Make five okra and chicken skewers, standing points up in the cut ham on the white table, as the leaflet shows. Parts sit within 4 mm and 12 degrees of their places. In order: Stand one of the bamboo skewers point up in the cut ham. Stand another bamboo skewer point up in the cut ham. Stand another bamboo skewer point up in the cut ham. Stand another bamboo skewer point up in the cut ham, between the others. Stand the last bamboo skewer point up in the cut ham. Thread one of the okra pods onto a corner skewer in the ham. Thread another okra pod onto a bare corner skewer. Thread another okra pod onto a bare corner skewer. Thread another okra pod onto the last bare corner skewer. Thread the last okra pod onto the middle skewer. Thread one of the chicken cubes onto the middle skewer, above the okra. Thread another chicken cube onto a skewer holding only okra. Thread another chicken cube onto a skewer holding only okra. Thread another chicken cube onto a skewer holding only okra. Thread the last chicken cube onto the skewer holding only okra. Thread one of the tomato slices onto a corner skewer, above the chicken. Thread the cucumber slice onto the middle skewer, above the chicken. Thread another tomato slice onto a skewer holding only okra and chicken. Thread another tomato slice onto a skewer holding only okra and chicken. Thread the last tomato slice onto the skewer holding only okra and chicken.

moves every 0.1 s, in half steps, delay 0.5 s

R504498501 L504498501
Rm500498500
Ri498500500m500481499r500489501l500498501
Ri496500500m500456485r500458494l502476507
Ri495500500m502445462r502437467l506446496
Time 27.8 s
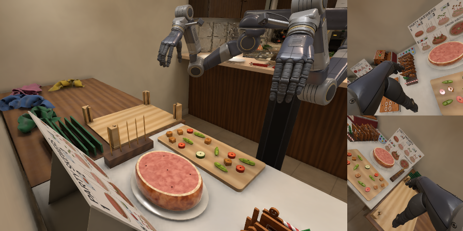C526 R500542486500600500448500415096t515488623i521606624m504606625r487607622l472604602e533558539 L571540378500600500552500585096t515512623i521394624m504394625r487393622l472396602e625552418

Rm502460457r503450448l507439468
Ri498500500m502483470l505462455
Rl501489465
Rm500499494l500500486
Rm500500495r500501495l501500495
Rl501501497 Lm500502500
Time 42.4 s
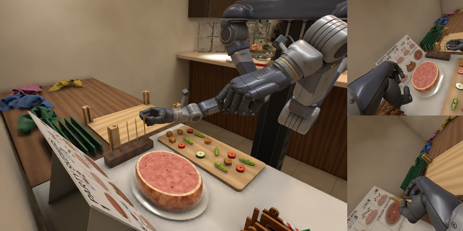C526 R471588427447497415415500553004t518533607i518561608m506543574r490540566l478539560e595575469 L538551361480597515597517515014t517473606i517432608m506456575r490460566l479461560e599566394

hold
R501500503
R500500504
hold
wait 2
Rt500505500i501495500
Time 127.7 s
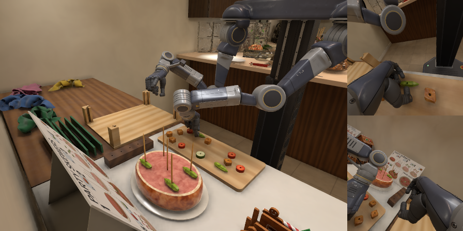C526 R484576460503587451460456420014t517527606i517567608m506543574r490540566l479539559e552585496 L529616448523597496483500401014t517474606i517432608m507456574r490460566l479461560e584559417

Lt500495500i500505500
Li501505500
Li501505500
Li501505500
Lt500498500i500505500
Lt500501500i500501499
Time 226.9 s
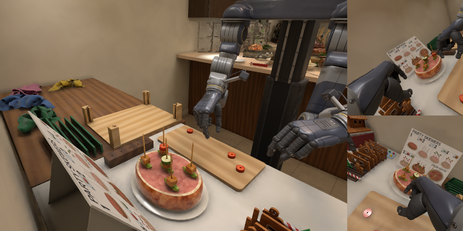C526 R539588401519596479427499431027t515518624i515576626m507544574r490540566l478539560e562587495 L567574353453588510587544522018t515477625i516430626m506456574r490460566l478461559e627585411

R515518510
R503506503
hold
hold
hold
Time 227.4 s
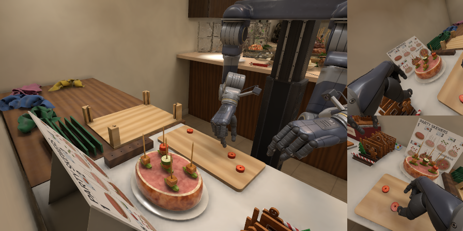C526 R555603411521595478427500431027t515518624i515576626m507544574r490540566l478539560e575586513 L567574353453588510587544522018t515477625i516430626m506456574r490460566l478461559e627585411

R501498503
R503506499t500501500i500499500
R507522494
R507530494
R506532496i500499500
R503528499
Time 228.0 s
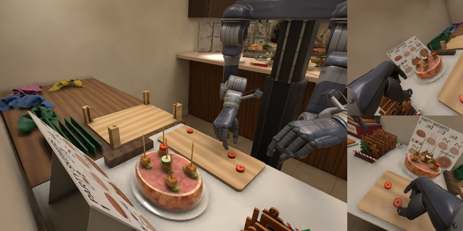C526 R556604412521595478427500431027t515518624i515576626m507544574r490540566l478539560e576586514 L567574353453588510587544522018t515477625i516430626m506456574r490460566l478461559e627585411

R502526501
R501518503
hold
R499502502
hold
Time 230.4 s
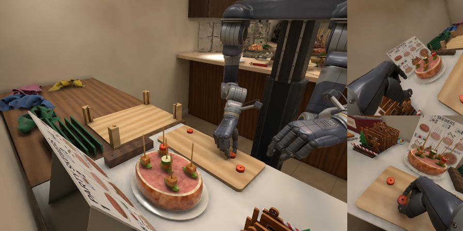C526 R557615410521595478427500431015t515524624i516564625m507544572r490540564l479539558e577585516 L567574353453588510587544522018t515477625i516430626m506456574r490460566l478461559e627585411

R500466500
R496440499
R488420491t500504499i500496499
R477412481
R461416468
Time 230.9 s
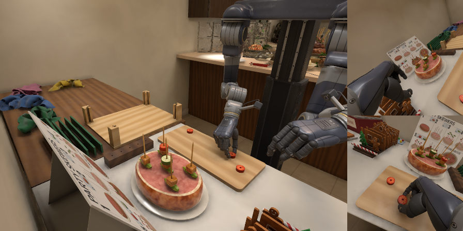C526 R557614410521595478427500432014t515525624i516564625m507544568r490541561l479540555e577585515 L567574353453588510587544522018t515477625i516430626m506456574r490460566l478461559e627585411

R447424459
R441432452
R436440448
R432446447498498499500
R429452445
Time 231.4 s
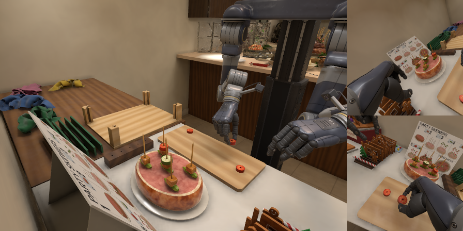C526 R553595407521595477427500432013t516526624i515564625m507544568r490541561l479540555e570587506 L567574353453588510587544522018t515477625i516430626m506456574r490460566l478461559e627585411

R428456443
R428460443
R426466442
R425470439
R425474439
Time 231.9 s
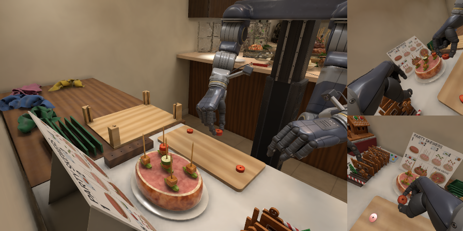C526 R533577390522595478428500431013t516526624i515564625m507544568r490541561l479540555e549581478 L567574353453588510587544522018t515477625i516430626m506456574r490460566l478461559e627585411

R424482441
R428490443t500505499i501495499e462446464
R439496451
R455500466r500501499
R475504480
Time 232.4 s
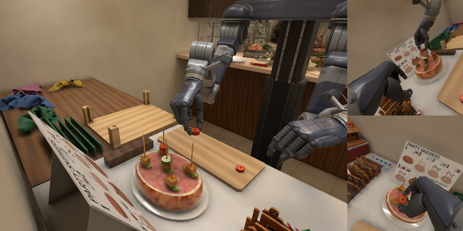C526 R514569375522595478428501431013t516526624i515564625m507544568r490541561l479540555e538571465 L567574353453588510587544522018t515477625i516430626m506456574r490460566l478461559e627585411

R491502495
R499500502
hold
hold
hold
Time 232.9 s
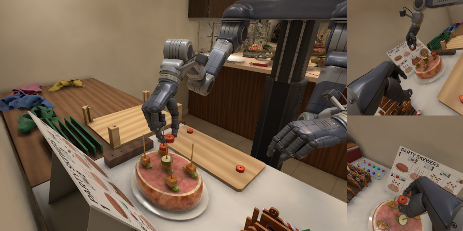C526 R497567362522595478428501431013t516526624i516564625m507544568r490541560l479540555e530557456 L567574353453588510587544522018t515477625i516430626m506456574r490460566l478461559e627584412

R509500488
R516502476
R515508478
R512514485
R507518494
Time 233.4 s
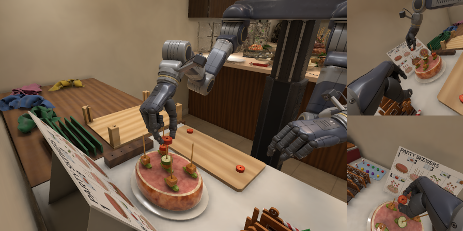C526 R496567361521595477428500431013t516526624i516564625m507544568r490542560l479540555e529557455 L567574353453588510587544522018t515477625i516430626m506456574r490460566l478461559e628585412

R502522501
R501526503
R503532503
R503542503
R500552504
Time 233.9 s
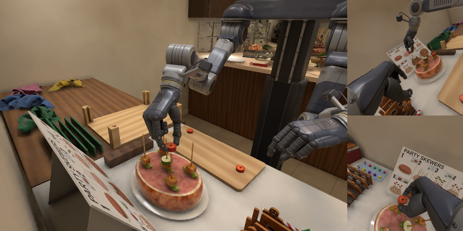C526 R499571356521595477428500431013t516526624i516564625m507544568r490542560l479540555e531556453 L567574353453588510587544522018t515477625i516430626m506456574r490460566l478461559e627584412

R500560504
R503560503
R503548503
R500534504
R501516503
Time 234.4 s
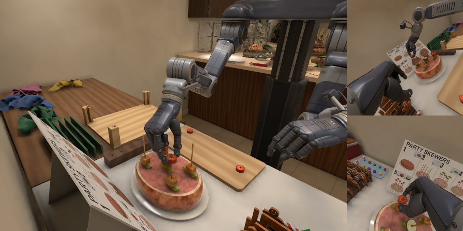C526 R499580356522595477428500431013t516526624i516564625m507544568r490542560l479540555e533559455 L567574353453588510587544522018t515477625i516430626m506456574r490460566l478461559e627584412

R501504503
hold
hold
hold
hold
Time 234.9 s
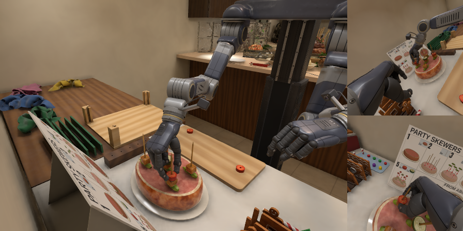C526 R499593356521595477428500431013t516526624i516564625m507544568r490542560l479540555e535563458 L567574353453588510587544522018t515477625i516430626m506456574r490460566l478461559e627584412

R500496504
hold
R501498503
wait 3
Rt500504499i500497499
Rt500501500i500499500
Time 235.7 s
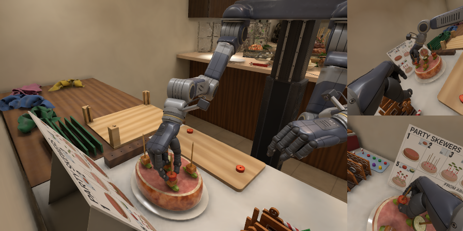C526 R499593356521595477428500431013t516526624i516564625m507544568r490542560l479540555e535564458 L567574353453588510587544522018t515477625i516430626m506456574r490460566l478461559e627584412

Rt500499500i500501500
Rt500498500i500502500
Rt500496500i500503500
Rt500496500i500504500
Ri500506500m500500502r500500502l500500502
Rt500499500m500501503r500498503l500500503
Rm500500505r500498503
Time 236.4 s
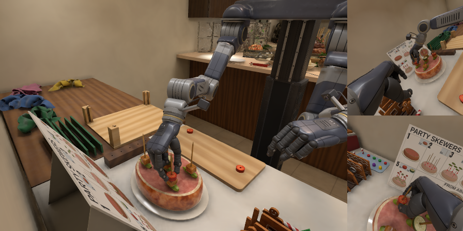C526 R500593356521595477428500431014t516525624i515565626m507544568r490542560l479540555e535564458 L567574353453588510587544522018t515477625i516430626m506456574r490460566l478461559e627584412

Rm499500504r500499503
Rm499499503l500500502
Rr500500502
Rm500500501r500500502
Rl501499501
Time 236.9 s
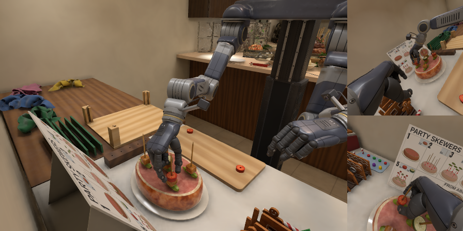C526 R500593356521595477428500431022t515521624i515571626m507544569r490541562l478540556e535564458 L567574353453588510587544522018t515477625i516430626m506456574r490460566l478461559e627584412

hold
R501494503 L500500506t500503500i500497500
R501474503 L496504526502502494500t500504500i500496500
R501448503 L492512550505502487500
R501420503 L486530570510502480500i499498500
R500402506 L484550582512502475500
R497402525499496504500 L483564584512502473500
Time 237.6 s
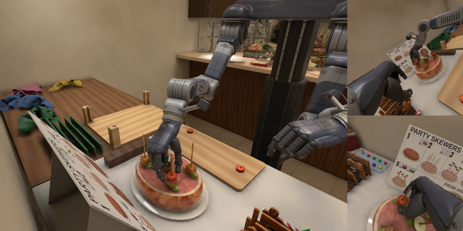C526 R500593356521595477428500431022t515521624i516572626m506544574r490540566l479539560e535564458 L567574353453588510587544522018t515477625i516430626m506456574r490460566l478461559e627584412

R494412549495492507500 L486572578514502473500
R490436577495492509500 L487578568514502473500
R487462598494490511500e487538557 L487578557512502475500
R485480608492490510500 L490564543510502480500
R484490611493490508500 L496546528507500488500
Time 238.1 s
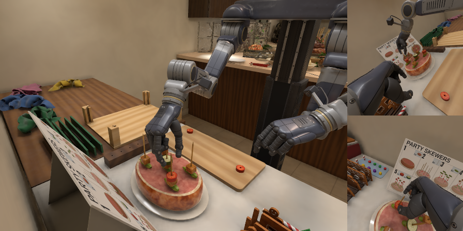C526 R499574357521595477428499431022t515521624i516573626m506544574r490540566l479539560e532559455 L564583370469593518594526523024t515480625i515426626m506456574r490460566l478461559e634587421

R484496611493490508500 L500524513502500494500
R486502610492488510500
R486506610492488510500 L502498501500500500500
R484510611493490508500
R484514611491490507500
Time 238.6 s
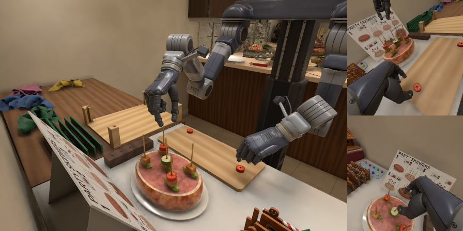C526 R496561378514595472434489426022t515521624i516573626m506544574r490540566l479539560e530566466 L562602385490595529597503523024t515480625i515426626m506456574r490460566l478461559e640587425

R484516610491490507500
R484518610491490507500
R486522610491490507500
R485526608491490507500
R486530606491490507500
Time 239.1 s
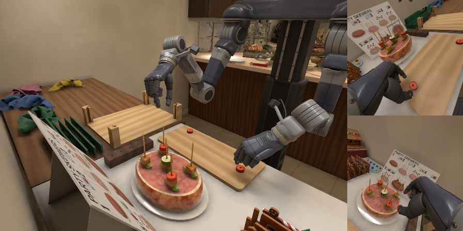C526 R492561408509594466443477422022t515521624i516573626m506544574r490540566l479539560e536578484 L562605387493595530597500523024t515480625i515426626m506456574r490460566l478461559e641587425

R485534601491492507500
R487536591491492507500
R491530569493494506500
R495524547497496503500
R500512523
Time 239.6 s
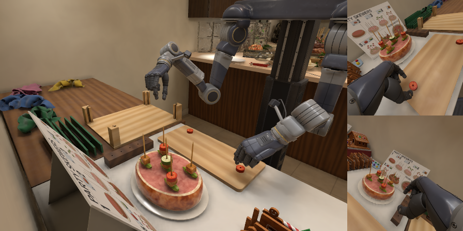C526 R487567438505590458452465419022t515521624i516573626m506544574r490540566l479539560e547584496 L562605387493595530597500523024t515480625i515426626m506456574r490460566l478461559e640587425

R502502507
hold
R502498501500500500500
L501502503
L497514507
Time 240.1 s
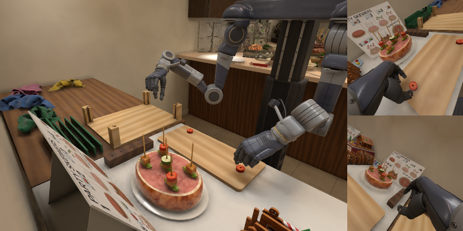C526 R484576460503587451460456420022t515521624i516573626m506544574r490540566l479539560e553585500 L562605387493595530597500523024t515480625i515426626m506456574r490460566l478461559e640587425

L495526513
L498530512
L499530508
L500528504
L501524503
L502514501
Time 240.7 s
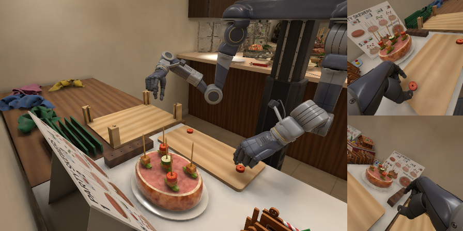C526 R484576461503587451460456419022t515521624i516573626m506544574r490540566l479539560e552585500 L561607388493595530597500523024t515480625i515426626m506456574r490460566l478461559e642587426

hold
hold
Lt500494500i500507500
hold
Li500507500
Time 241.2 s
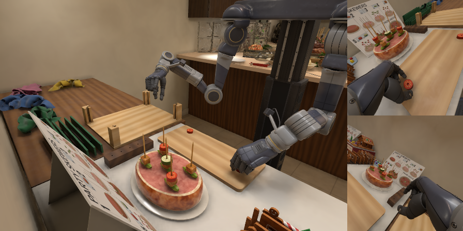C526 R484576461503587451460456419022t515521624i516573626m506544574r490540566l479539560e552585500 L560614390493595530597500523024t515480625i515426626m506456574r490460566l478461559e644587428

Lt499495500i500508500
Lt499495500i500508500
Lt500500499
Lt500495499i501507498r500500499
Lt500494498i501507497m500500497r500500497l501500497
Lt501491499i501507498
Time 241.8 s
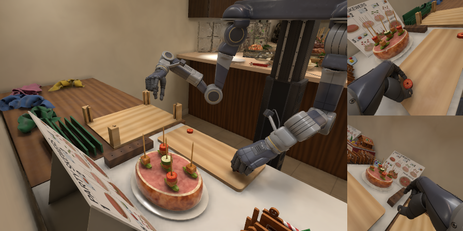C526 R484576461503587451460456419022t515521624i516573626m506544574r490540566l479539560e552585500 L560614390493595530597500523017t516476625i515431626m506456574r490460566l478461559e644587428

Lt501492499m500500497r500500497
Lm500500497r500500497l500499498
Lm500500497
hold
L502490501m500500498r500499499l500500499
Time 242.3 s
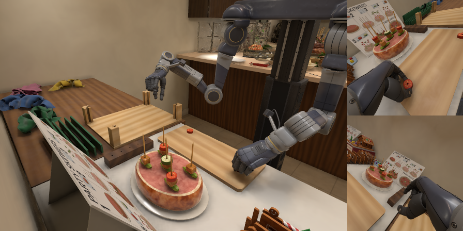C526 R484576461503587451460456419022t515521624i516573626m506544574r490540566l479539560e552585500 L560615390493595530597500523014t515475624i515436626m507456572r490460564l479461558e644587428

L502468501500498500500
L495444496500496500500t501494499
L488424491500494500500
L476414484500490500500m500500501
L466416477500488500500
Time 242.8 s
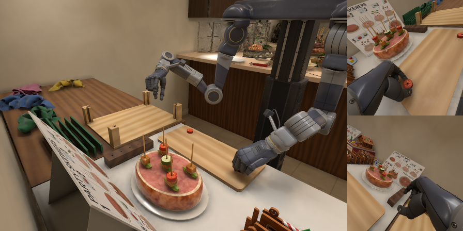C526 R484576461503587451460456419022t515521624i516573626m506544574r490540566l479539560e552585500 L560614389493595530597500523013t515474625i515436626m507456568r490460561l478460555e644587428

L456420470500490500500e419486459
L449424466500490500500e412480456
R502500501 L443430464500490500500
L440436460500490500500
L436440459499490502500
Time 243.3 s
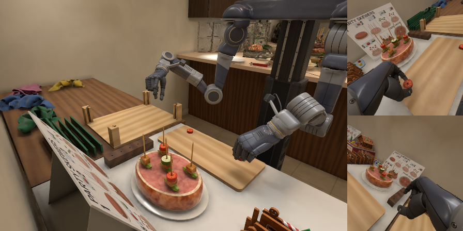C526 R484576461503587451460456419022t515521624i516573626m506544574r490540566l479539560e552585500 L557598387491595529596500528012t516473625i515436626m507456567r490459560l478460555e637587423

L433446456499488502500
L432456453500488500500
L433466456500490500500
L443478464499492502500
L459490472499494502500
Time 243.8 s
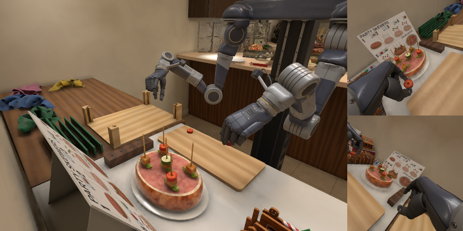C526 R483576461503587451460456419022t515521624i516573626m506544574r490540566l479539560e552585500 L542578378489595529593500538011t516473625i515437626m507456568r490459560l478460555e614581410

L477498483499496502500
hold
hold
hold
hold
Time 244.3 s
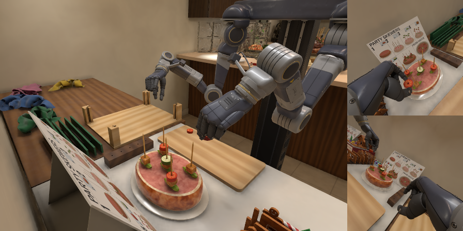C526 R483576461503587451460456419022t515521624i516573626m506544574r490540566l479539560e552585500 L523567366486595528589499546011t516473625i515437626m507456568r490459560l478460555e598568401

L491500512
L481504523
L483512521
L491520512
L498526506
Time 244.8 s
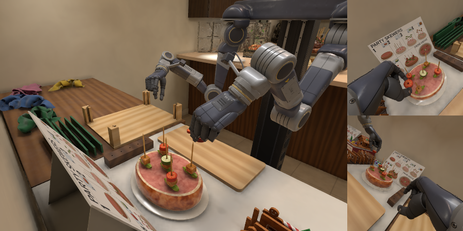C526 R484576461503587451460456419022t515521624i516573626m506544574r490540566l479539560e552585500 L519567363485595527588500548011t516473625i515437626m507456568r490459560l478460555e597567400

L501530503
L502540501
L502550501
L501562503
L501570503
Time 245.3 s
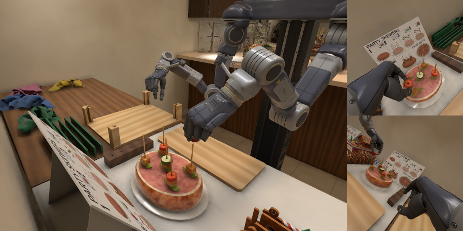C526 R483576461503587451460456419022t515521624i516573626m506544574r490540566l479539560e552585500 L516571367485595527588500548011t516473625i515437626m507456568r490459560l478460555e597568402

L502560501
L502542501
L502520501
hold
hold
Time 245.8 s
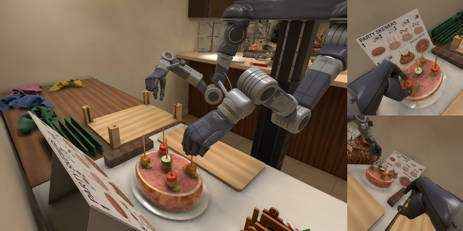C526 R483576461503587451460456419022t515521624i516573626m506544574r490540566l479539560e552585500 L515583368485595528588500548011t516473625i515437626m507456568r490459560l478460555e601572405

Lt500496499i500504499
Lt500499500i500501500
Lt500501500i500499500
Lt500502500i500498500
Lt500503500i500497500
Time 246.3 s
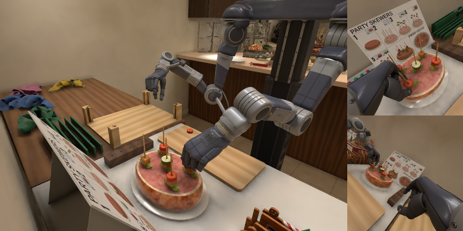C526 R483576461503587451460456419022t515521624i516573626m506544574r490540566l479539560e552585500 L515593368485595527588500548011t516473625i515437626m507456568r490459560l478460555e604575407

Lt500504500i499496500
Lt500506500i500492500m500500502r500500502l500500502
Lt500503500i500494500m500501503r500501504l501501503
Lm500501504r500501504
Lr500500502l501501502
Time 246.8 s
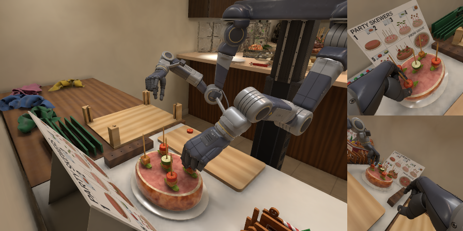C526 R483576461503587451460456419022t515521624i516573626m506544574r490540566l479539560e552585500 L515593368485595527588500548013t515474625i515435626m507456568r490459560l478460555e604575407

Li500500499m499500503r500500502l500500502
hold
hold
hold
hold
